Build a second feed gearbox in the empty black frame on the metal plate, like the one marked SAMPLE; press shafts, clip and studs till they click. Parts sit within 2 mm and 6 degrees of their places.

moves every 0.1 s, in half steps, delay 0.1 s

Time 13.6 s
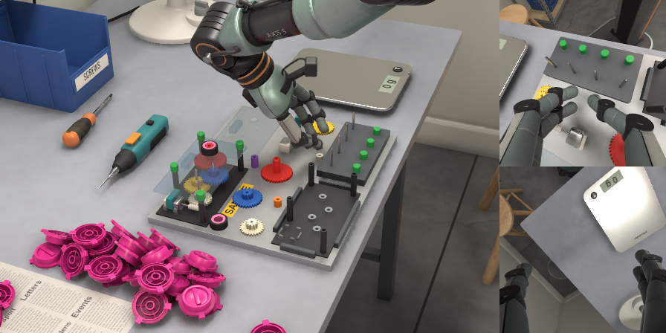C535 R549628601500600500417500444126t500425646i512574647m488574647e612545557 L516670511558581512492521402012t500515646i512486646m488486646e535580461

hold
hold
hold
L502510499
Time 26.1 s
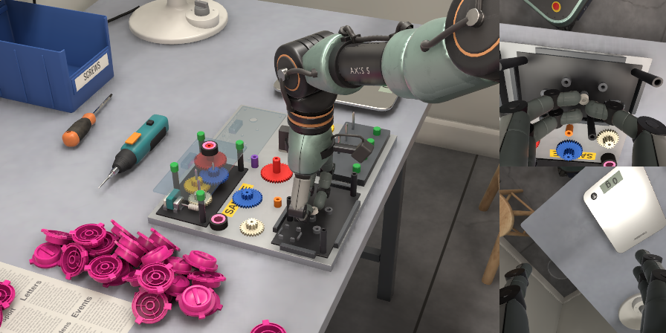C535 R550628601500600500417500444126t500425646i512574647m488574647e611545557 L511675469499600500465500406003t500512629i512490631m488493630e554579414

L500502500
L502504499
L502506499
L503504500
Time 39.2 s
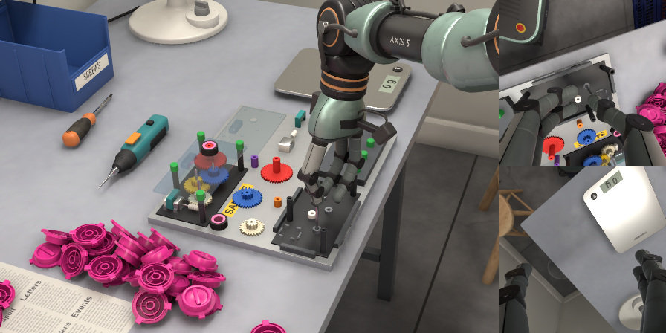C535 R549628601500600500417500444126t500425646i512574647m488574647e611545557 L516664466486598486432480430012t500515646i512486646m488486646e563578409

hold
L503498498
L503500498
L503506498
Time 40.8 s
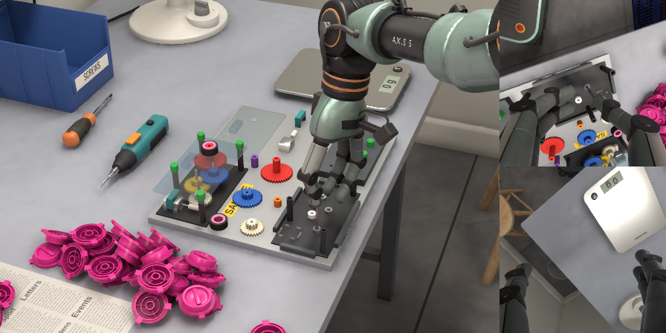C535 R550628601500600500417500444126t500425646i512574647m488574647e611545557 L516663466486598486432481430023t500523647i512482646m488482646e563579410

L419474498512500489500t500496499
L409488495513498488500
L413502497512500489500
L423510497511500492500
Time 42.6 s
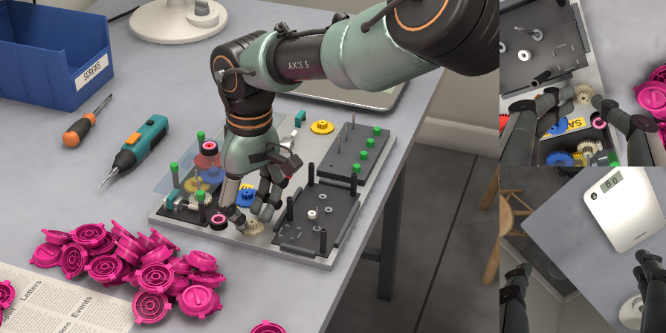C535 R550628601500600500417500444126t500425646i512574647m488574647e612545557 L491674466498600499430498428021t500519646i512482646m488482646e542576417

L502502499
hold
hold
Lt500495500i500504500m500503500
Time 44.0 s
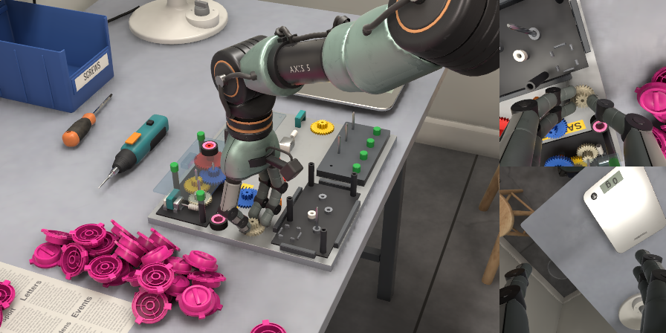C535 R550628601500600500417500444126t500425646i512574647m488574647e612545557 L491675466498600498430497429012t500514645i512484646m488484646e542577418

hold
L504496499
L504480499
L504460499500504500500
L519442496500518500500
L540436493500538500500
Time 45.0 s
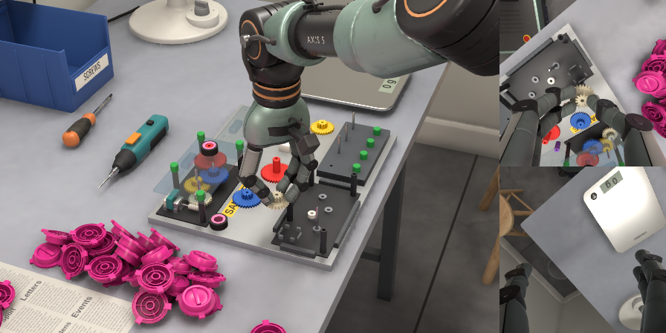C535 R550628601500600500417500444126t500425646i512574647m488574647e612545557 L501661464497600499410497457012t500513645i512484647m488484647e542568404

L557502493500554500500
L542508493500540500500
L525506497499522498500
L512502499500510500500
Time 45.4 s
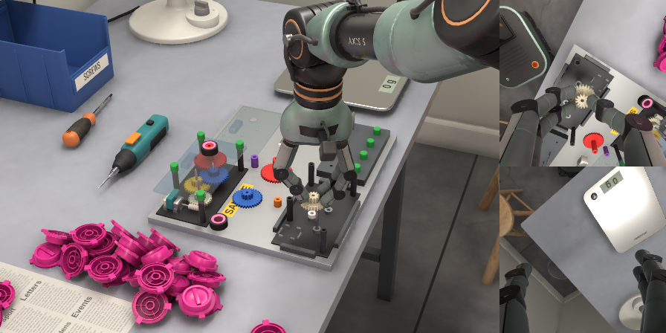C535 R550628601500600500417500444126t500425646i512574647m488574647e612545557 L513662463497600500400497494012t500513645i512484647m488484647e549567400

hold
hold
hold
L500498500500500497500
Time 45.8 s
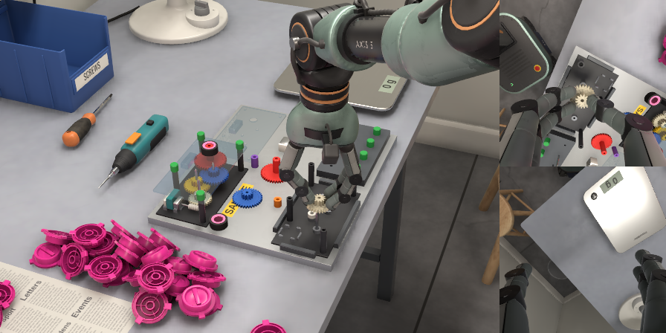C535 R550628601500600500417500444126t500425646i512574647m488574647e611545557 L514662462497600500400497499012t500513645i512484647m488484647e550568400

L499498498
L497498500499500498500
L500500500
L503502500
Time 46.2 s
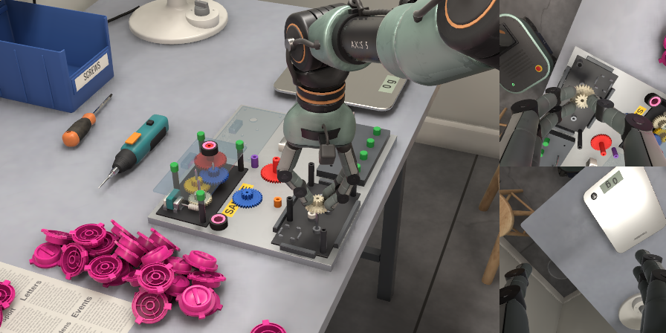C535 R550628601500600500417500444126t500425646i512574647m488574647e612545557 L513662462499600500400499499012t500513645i512484647m488484647e549568400

L504506499
L503508500
L502510499
L502516499
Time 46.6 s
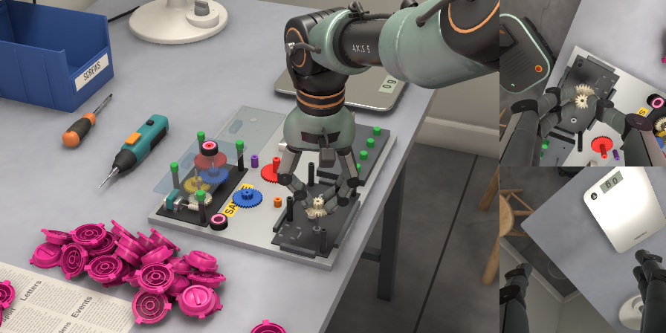C535 R550628601500600500417500444126t500425646i512574647m488574647e612545557 L513664463499600500400499499012t500513645i512484647m488484647e550569401

L502522499
L502526499
L503526500
L503522500
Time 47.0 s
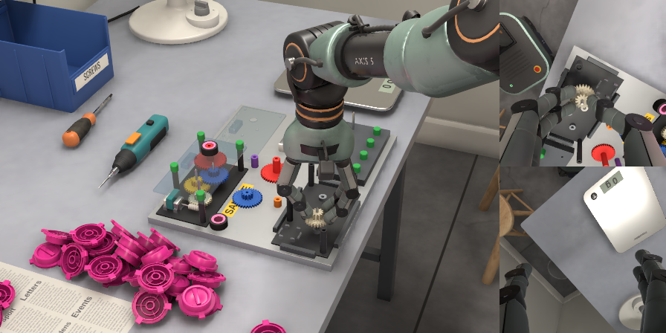C535 R550628601500600500417500444126t500425646i512574647m488574647e612545557 L513669462499600500400499499012t500513645i512484647m488484647e552572404

L504518499
L502510499
hold
L503498500
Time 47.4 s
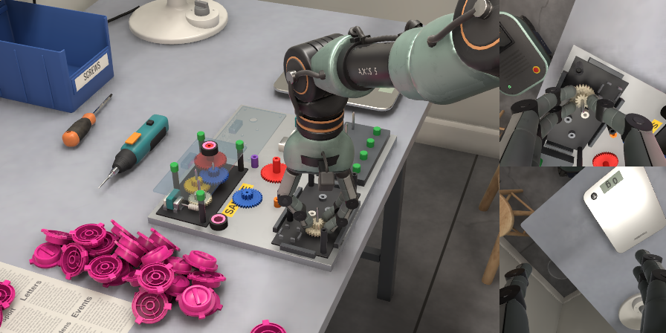C535 R550628601500600500417500444126t500425646i512574647m488574647e612545557 L513673462499600500400499499012t500513645i512484647m488484647e554574406

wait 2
Lt500493496i500507497m500507497
Lt500502499i500500499m500500499
Lt500508500i500496500m500495500
L502496499t500509501i500494501m500494501
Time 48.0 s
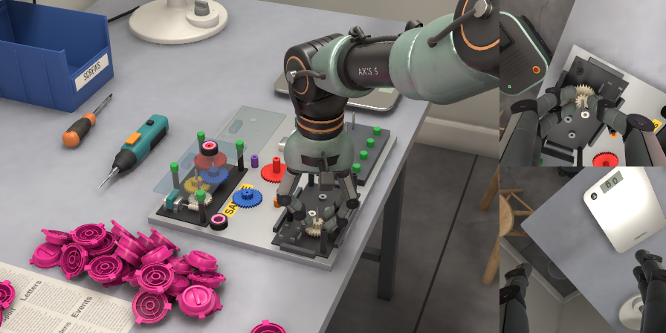C535 R550628601500600500417500444126t500425646i512574647m488574647e612545557 L513673462499600500400499499013t500515645i512484646m488484646e554574406

Li500495501
hold
Lt500501500m500499500
L502496499
L502478499
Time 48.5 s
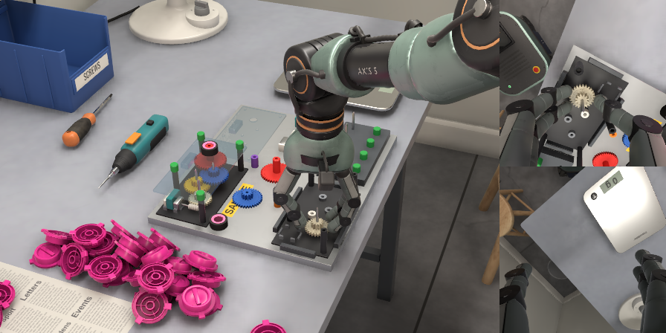C535 R550628601500600500417500444126t500425646i512574647m488574647e612545557 L513672462499600500400499499027t500523646i512479647m488479647e554574406

L502456503
L499434518497508500500
L495428536493516498500
L487450567486528495500
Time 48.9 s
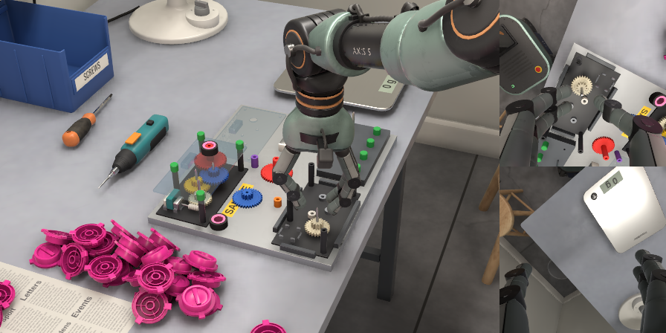C535 R550628601500600500417500444126t500425646i512574647m488574647e612545557 L513663465499600499400499503027t500523645i512479647m488479647e551571403

L484484592481538494500
L482506610478544494500
L484516609478544497500
L484520606477544500500
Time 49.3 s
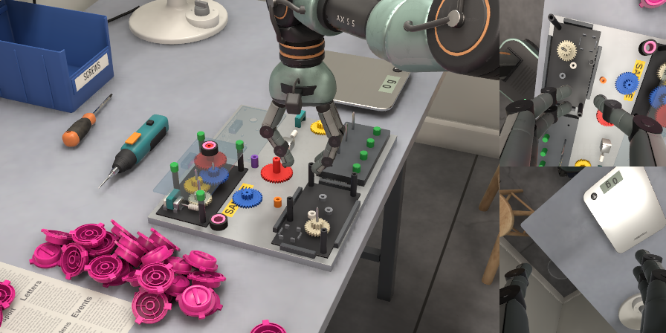C535 R550628601500600500417500444126t500425646i512574647m488574647e611545557 L509660483501599486404505528027t500523645i512479647m488479647e552583423

L484522606476544501500
L484522602477542502500
L486522598481540504500
L490522577485534506500
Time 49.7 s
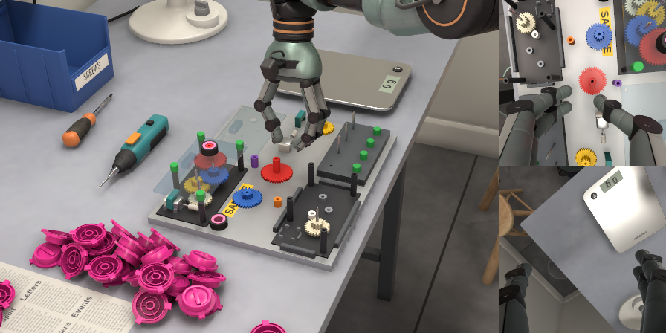C535 R549628601500600500417500444126t500425646i512574647m488574647e611545557 L505665504494595470417512554027t500523645i512479647m488479647e555588456

L494520552489524506500
L499512526495512504500
hold
L502498499
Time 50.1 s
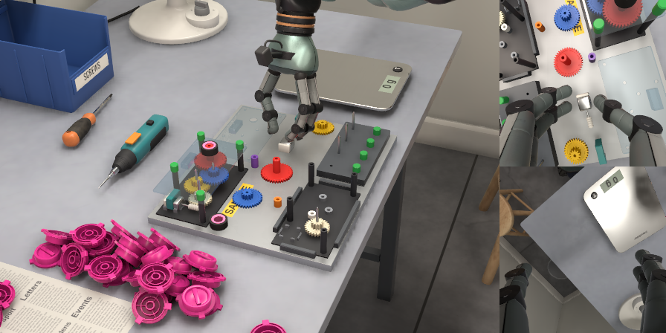C535 R549628601500600500417500444126t500425646i512574647m488574647e611545557 L504669514487593465425514565027t500523645i512479647m488479647e554585473

L502498499500500500500
hold
hold
L502510499
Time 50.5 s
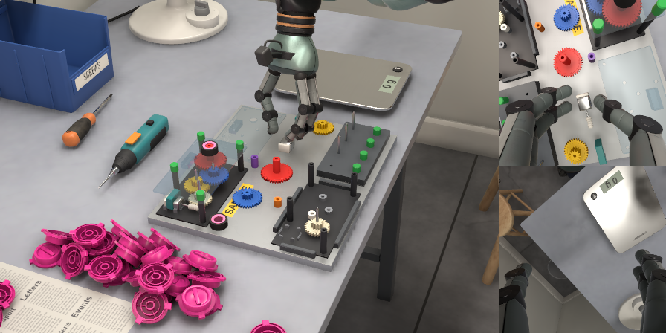C535 R549628601500600500417500444126t500425646i512574647m488574647e611545557 L504669514487593465425514565027t500523645i512479647m488479647e554585474

L502522499
L500524497
L502518499
L502508499
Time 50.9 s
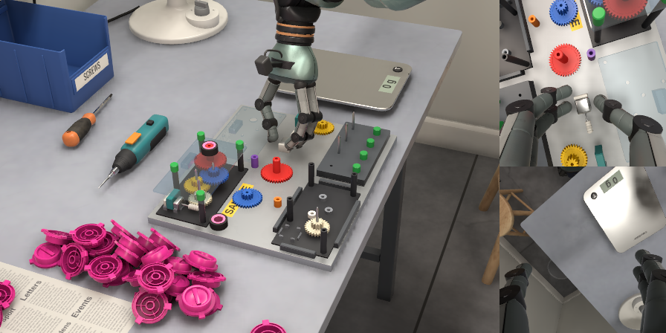C535 R549628601500600500417500444126t500425646i512574647m488574647e612545557 L504673514487593465425514565027t500523645i512479647m488479647e553584475

hold
hold
Lt500496500i500505500m500505500
Lt500495500i500506500m500506500
Lt500495500i500506500m500506500
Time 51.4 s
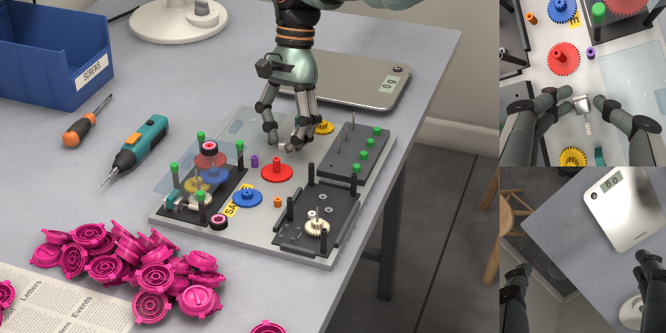C535 R549628601500600500417500444126t500425646i512574647m488574647e612545557 L504674514487593465425514565023t500521645i512480647m488481647e553584476

Lt500495500i500505499m500505499
Lt500498499i500503499m500503499
Lt500495498i500504498m500505498
Lt500494498i500504499m500506498
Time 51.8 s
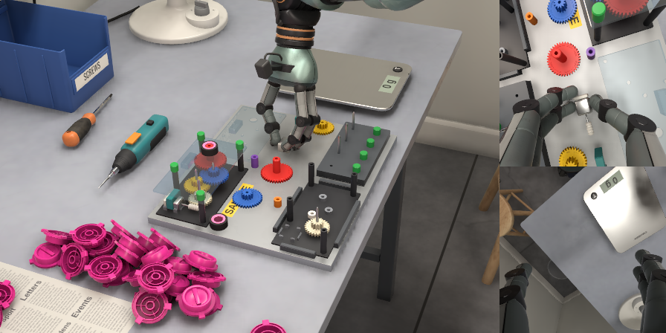C535 R549628601500600500417500444126t500425646i512574647m488574647e612545557 L504674514487593465425514565015t500517645i512486646m488484647e553584476

hold
L502494499500498500500m500506498
L502476496500492500500i500502500m500507498
L502458493500482500500
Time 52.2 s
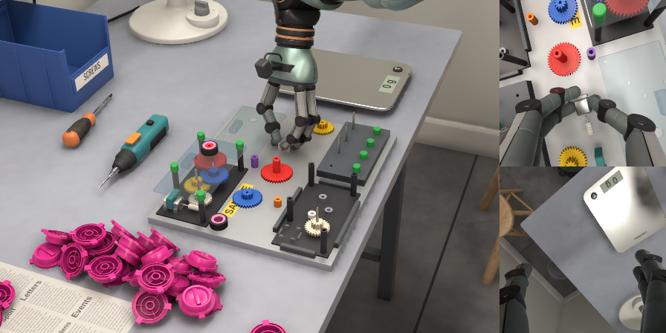C535 R549628601500600500417500444126t500425646i512574647m488574647e612545557 L504674514488593465425514564011t500515645i512489645m488484647e553584476

L501456484501460502500t500495498
L499464476500438500500
L499474468500424500500
L497480470500422500500
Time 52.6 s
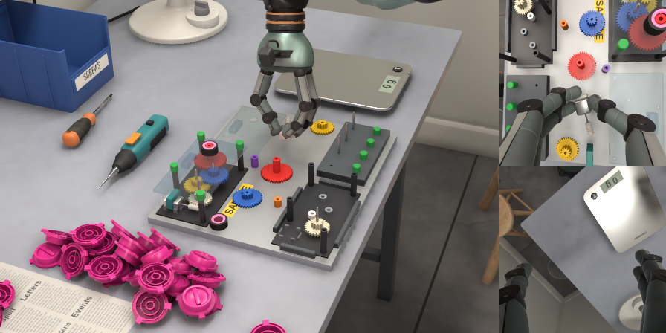C535 R550628601500600500417500444126t500425646i512574647m488574647e611545557 L504666510499593463408514537011t500515645i512490645m488484647e551584472

L498484467500422500500
L499486468500422500500
L501486467500422500500
L501488467500422500500
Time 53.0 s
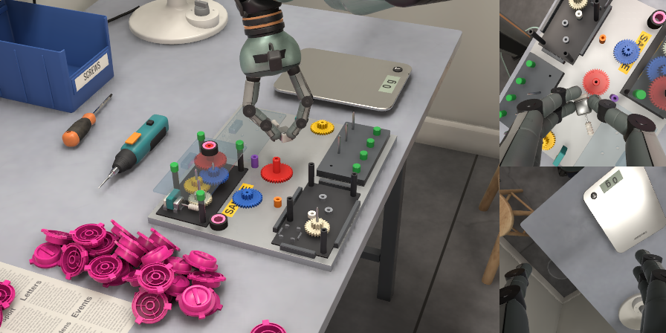C535 R549628601500600500417500444126t500425646i512574647m488574647e611545557 L503663504518593469402513483011t500515645i512490645m488484647e544583466

L501488467502424499500
L501490467502422499500
L501490467500422500500
L501492467500422500500
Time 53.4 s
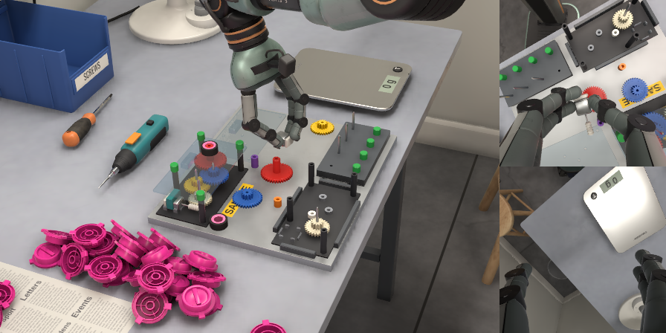C535 R549628601500600500417500444126t500425646i512574647m488574647e612545557 L503661498532593483426514434011t500515645i512490645m488484647e539583455

L502492466500422500500
L503490468502422499500
L503490468502424499500i500501499m500508497
L502492466500422500500
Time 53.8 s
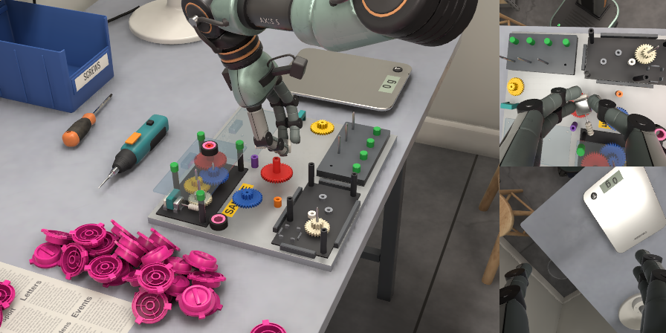C535 R549628601500600500417500444126t500425646i512574647m488574647e612545557 L503660492536593503472514405011t500515645i512490645m488484647e536581439

L503492468500424500500
L505492466500422500500
L505490466502422499500
L503490468502422499500
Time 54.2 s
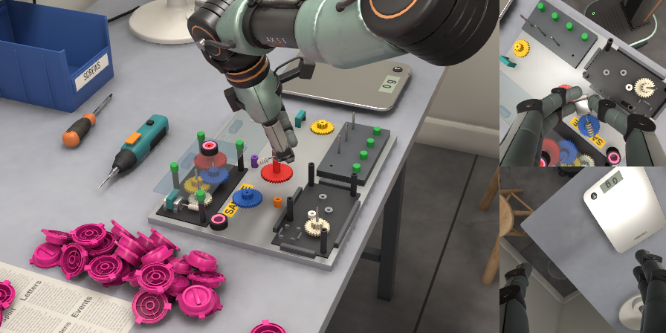C535 R549628601500600500417500444126t500425646i512574647m488574647e612545557 L503659485529593521525514404010t500515645i512491645m488485647e536575421

L505490469500422500500
L506492468500422500500
L506492468501422502500
L505492469501424502500
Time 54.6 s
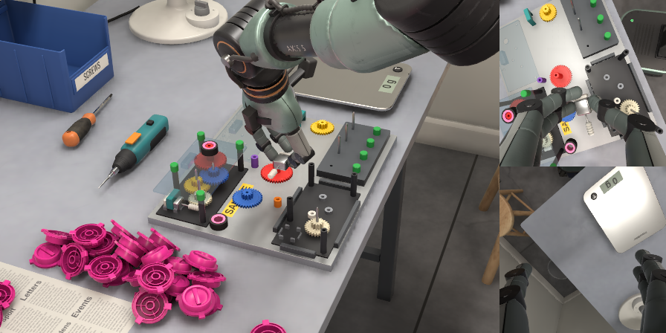C535 R550628601500600500417500444126t500425646i512574647m488574647e612545557 L503657479514593534572514432010t500515645i512491645m488485647e537565405

L506492471502424499500
L506492471502424499500
L505492474500426500500
L507492475501430502500
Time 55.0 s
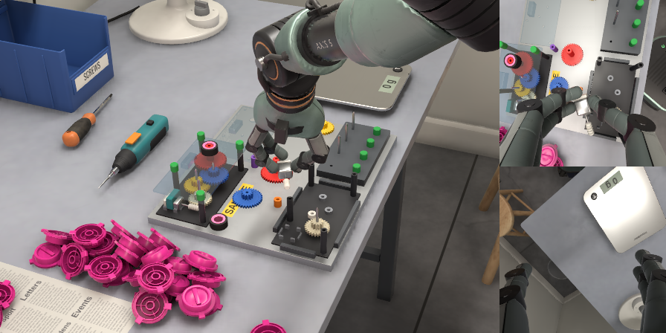C535 R550628601500600500417500444126t500425646i512574647m488574647e612545557 L504656473495593537596514478010t500515645i512491645m488485647e538557395

L505494474501428502500
L505494474500426500500
L505496474500424500500
L504498472500422500500
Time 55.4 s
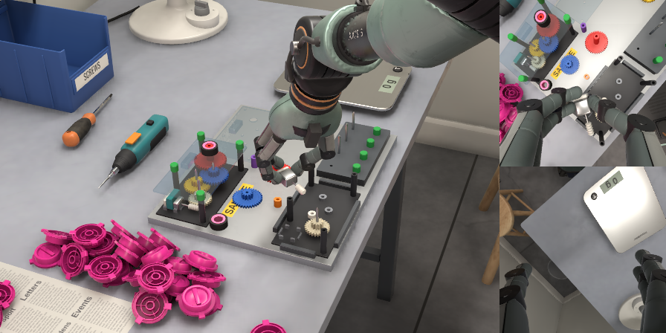C535 R550628601500600500417500444126t500425646i512574647m488574647e612545557 L504655468477593529595514527010t500515645i512491645m488485647e542555391

L504506472500424500500
L504516475500430500500
L502532483500448500500
L502548493
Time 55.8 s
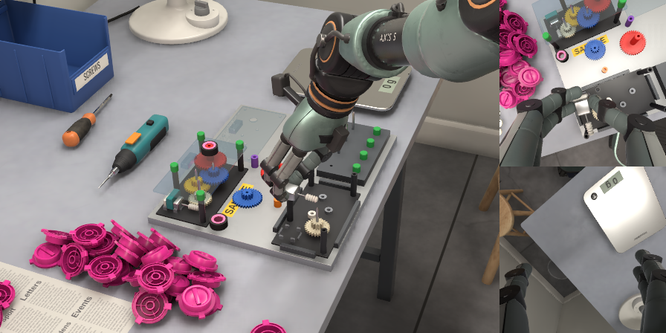C535 R550628601500600500417500444126t500425646i512574647m488574647e612545557 L504658462466593515569514571010t500515645i512491645m488485647e551560392

L503556498498492501500
L503552498
L502534499
L502516499
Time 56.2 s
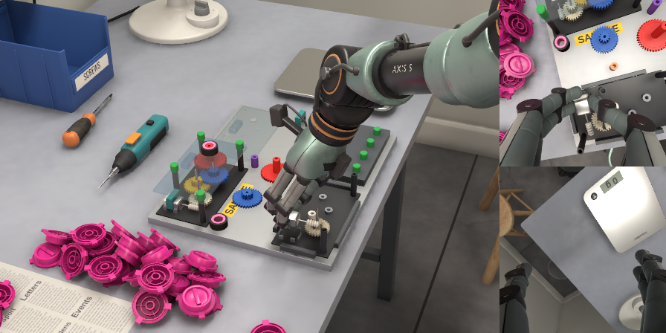C535 R550628601500600500417500444126t500425646i512574647m488574647e611545557 L504669462465593512564515575010t500515645i512491645m488485647e559569398

hold
hold
hold
L502500499
L502502499
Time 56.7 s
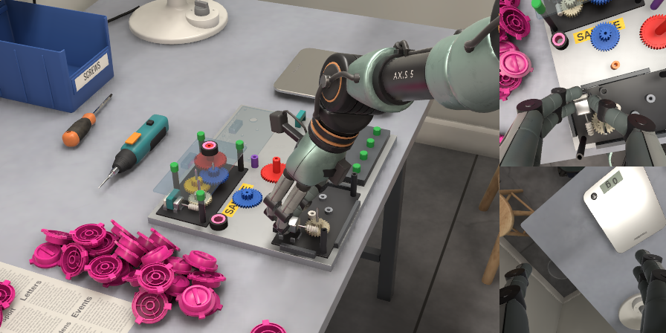C535 R550628601500600500417500444126t500425646i512574647m488574647e611545557 L504670462465593512565515575010t500515645i512491645m488485647e560571399

L502506499
L504508499
L504510499
L503510500
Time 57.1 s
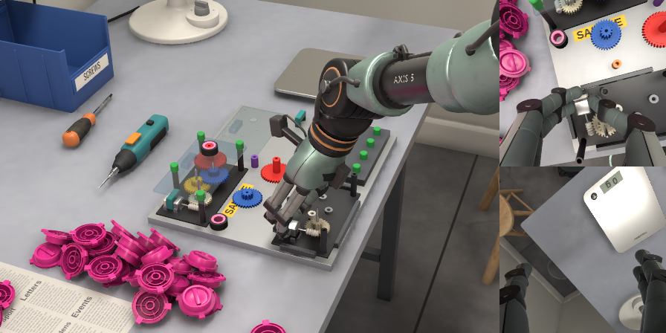C535 R550628601500600500417500444126t500425646i512574647m488574647e611545557 L504672461465593512565515575010t500515645i512491645m488485647e560571400

hold
hold
L502498499
hold
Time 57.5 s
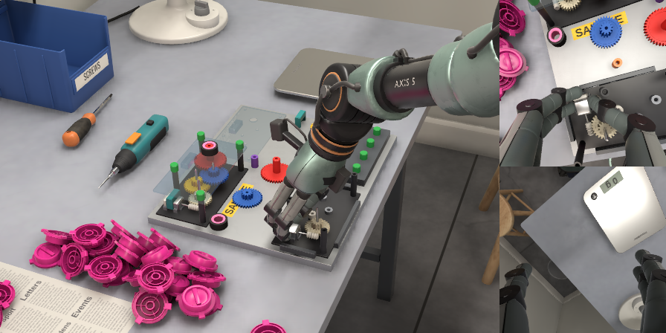C535 R550628601500600500417500444126t500425646i512574647m488574647e611545557 L504673462465593512564515575010t500515645i512491645m488485647e561572401

Lt500497499m500506498
Lt500499500m500502499
Lt500501500i500499500m500499500
Lt500502500i500497500m500498500
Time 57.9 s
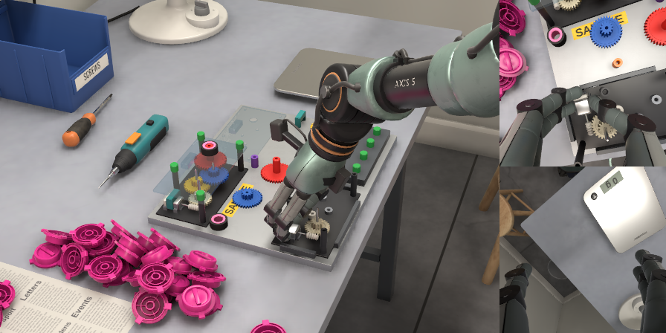C535 R550628601500600500417500444126t500425646i512574647m488574647e611545557 L504673462465593512565515575011t500516645i512491645m488484647e561572401

Lt500503500i500496500m500497500
hold
hold
Lt500500499m500498500
L502494499
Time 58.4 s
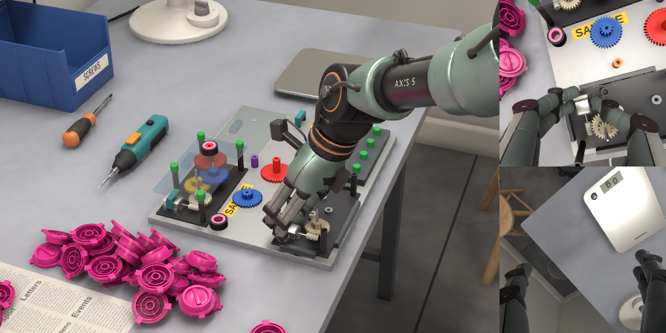C535 R550628601500600500417500444126t500425646i512574647m488574647e611545557 L504673462465593512565515575017t500519645i512488645m488482647e561572401

L502476499t500499500m500498500
L503456500500504500500i500497500m500499500
L507436510499516498500t500501501i500496501m500501500
L512428519498530497500i500495502m500501500
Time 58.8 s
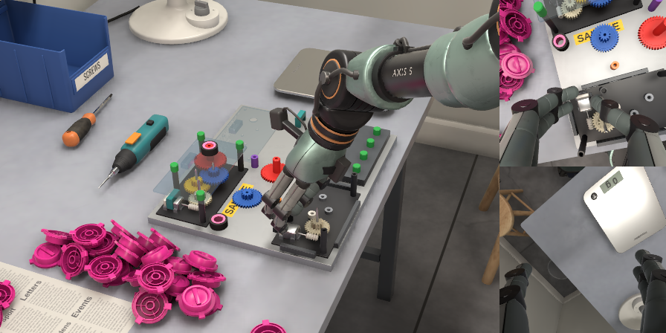C535 R550628601500600500417500444126t500425646i512574647m488574647e611545557 L504667462465593512566515574018t500518645i512486645m488480647e559570399

L517440532496550495500
L520464540496564495500
L520482547495570494500
L520490547494570495500i500499500
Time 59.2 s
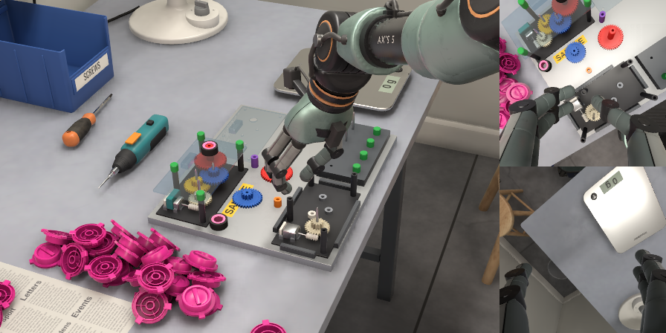C535 R550628601500600500417500444126t500425646i512574647m488574647e611545557 L507658469474594521589514544021t500519645i512482646m488481647e551562394

L520492547492570496500
L522496546492570496500
L523498548493572498500
L522500546492572499500
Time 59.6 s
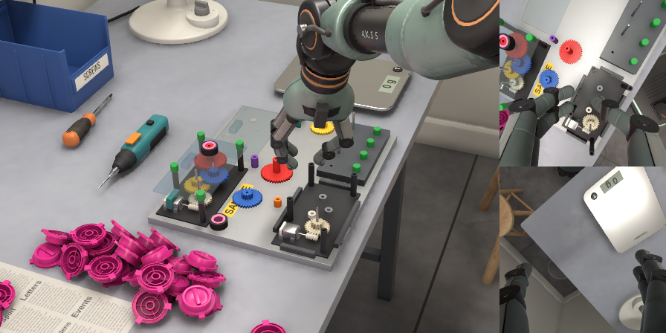C535 R550628601500600500417500444126t500425646i512574647m488574647e612545557 L511657479489596525599512496021t500519645i512482646m488481647e550566398

L522500546492572499500
L520498547493572500500
L521498549491572502500
L523498548492570503500
